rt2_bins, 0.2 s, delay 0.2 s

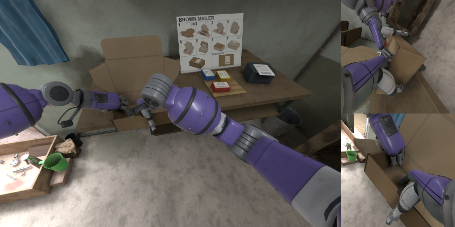R 530 12 839, -6 -2 -100, 94 34 -6, 94, tips 15 -8 124, 21 99 125, 4 103 124, -12 94 122. L 604 133 846, 49 -6 -87, 0 100 -7, 16, tips 16 -36 122, 21 -68 125, 4 -67 125, -12 -66 122. Base. Camera 181 -16 1245, 66 -13 -74, -19 -98 0

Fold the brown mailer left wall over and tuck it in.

0 128 128 128 128 128 128 14 128 128 128 128 128 128 128 128 128 128 128 128 128 130 128 126 128 128 255 128 126 127 128 129 128 128 129 128 128 128 128 128 128 128
